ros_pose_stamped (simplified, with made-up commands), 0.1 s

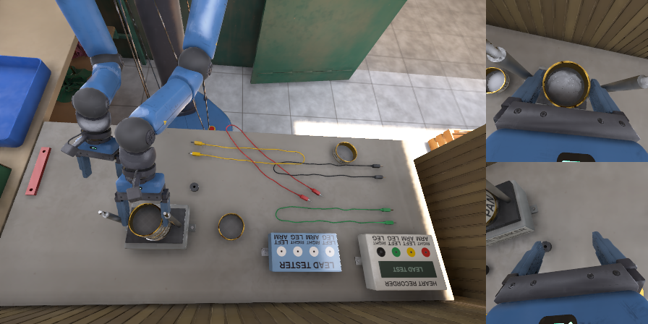R 516 -276 80, 53 -25 -81, -43 -90 0, 94. L 697 -159 163, 64 -20 -74, -29 -96 1, 87. Camera 835 -9 780, -33 20 -92, 29 95 10
right_pose: {position: {x: 0.5156, y: -0.2760, z: 0.0799}, orientation: {x: 0.928, y: -0.208, z: 0.302, w: 0.067}}
right_gripper: {position: 0.0936}
left_pose: {position: {x: 0.6974, y: -0.1592, z: 0.1626}, orientation: {x: 0.923, y: -0.137, z: 0.356, w: 0.056}}
left_gripper: {position: 0.0870}

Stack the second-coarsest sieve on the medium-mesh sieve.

right_pose: {position: {x: 0.5156, y: -0.2758, z: 0.0799}, orientation: {x: 0.928, y: -0.208, z: 0.302, w: 0.067}}
left_pose: {position: {x: 0.6910, y: -0.1573, z: 0.1651}, orientation: {x: 0.923, y: -0.137, z: 0.356, w: 0.056}}
